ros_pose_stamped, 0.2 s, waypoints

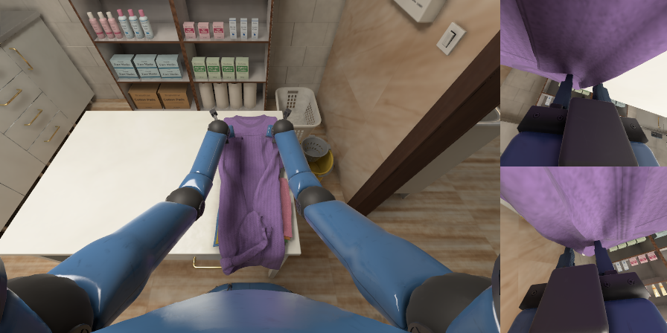R 787 -119 860, 62 0 -79, 16 98 13, 40. L 784 112 860, 62 0 -79, -17 98 -13, 40. Base. Head 0 55. Camera 102 0 1582, 57 0 -82, 0 -100 0
right_pose: {position: {x: 0.7870, y: -0.1195, z: 0.8605}, orientation: {x: 0.098, y: 0.940, z: 0.035, w: 0.326}}
right_gripper: {position: 0.0399}
left_pose: {position: {x: 0.7842, y: 0.1124, z: 0.8603}, orientation: {x: -0.102, y: 0.940, z: -0.035, w: 0.325}}
left_gripper: {position: 0.0400}
base: {forward: 0.0000, left: 0.0000, turn_left: 0.000}
head: {pan: -0.002, tilt: 0.960}

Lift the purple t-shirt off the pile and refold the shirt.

right_pose: {position: {x: 0.7869, y: -0.1197, z: 0.8602}, orientation: {x: 0.098, y: 0.940, z: 0.034, w: 0.325}}
right_gripper: {position: 0.0398}
left_pose: {position: {x: 0.7844, y: 0.1124, z: 0.8602}, orientation: {x: -0.101, y: 0.940, z: -0.035, w: 0.325}}
base: {forward: 0.0001, left: 0.0000, turn_left: 0.000}
